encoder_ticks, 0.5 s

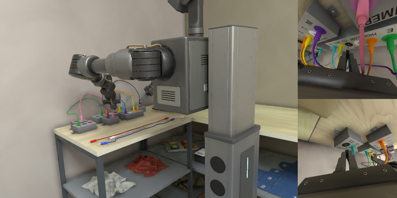R joints 87 37 -104 65 -33 23 72, 730 -243 78, 38 60 -71, -84 54 0, 10. L joints 91 13 -113 76 -23 -11 109, 720 -6 81, 55 -50 -67, 68 73 0, 10. Torso joints 678. Base. Camera -517 761 380, 74 -64 -18, -66 -75 -5
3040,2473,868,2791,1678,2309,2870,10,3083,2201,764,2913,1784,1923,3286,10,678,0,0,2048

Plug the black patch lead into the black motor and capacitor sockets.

3023,2467,867,2777,1689,2311,2862,0,3067,2195,758,2897,1797,1924,3277,0,677,0,0,2048
